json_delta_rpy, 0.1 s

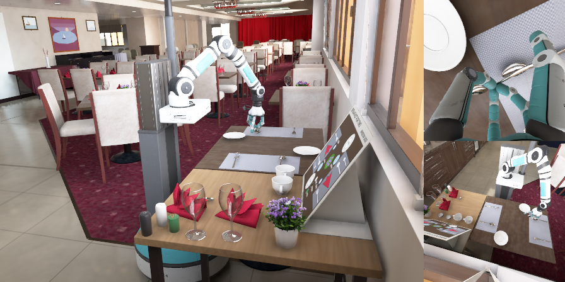R 410 420 53, -6 0 -100, 97 23 -6, 2, tips 0 -8 132, 93 -30 143, 7 8 133, -6 7 133, -93 -30 143. Base. Camera 759 -1760 659, -28 91 -30, 96 28 -4

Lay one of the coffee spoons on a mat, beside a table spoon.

{"arm": {"position": {"x": -10.8, "y": 20.7, "z": -1.7}, "rotation": {"roll": -0.4, "pitch": -0.1, "yaw": -1.9}, "grip": 0.00}}
